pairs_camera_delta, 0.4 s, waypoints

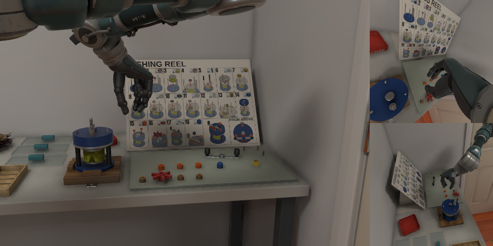R -132 -38 872, -1 97 26, 66 -19 73, 22, tips 15 28 124, 24 66 125, 6 66 125, -10 41 66, -21 39 59. Base. Camera 361, 1 -97 -26

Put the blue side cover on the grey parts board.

position x=-84 y=-12 z=-9 rotation rx=-0.3 ry=+5.2 rz=+0.9 grip=-1 thumb thumb_x=+0 thumb_y=+0 thumb_z=+0 index index_x=+0 index_y=+0 index_z=+0 middle middle_x=+0 middle_y=+0 middle_z=+0 ring ring_x=+0 ring_y=+0 ring_z=+0 little little_x=+0 little_y=+0 little_z=+0
